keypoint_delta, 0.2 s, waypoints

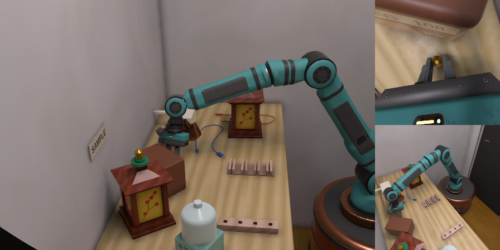R -106 893 1411, -12 95 -28, -91 0 41, 22. Camera 1723, -2 46 89, 100 5 0

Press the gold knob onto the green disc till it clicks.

R509454512481500508522500490
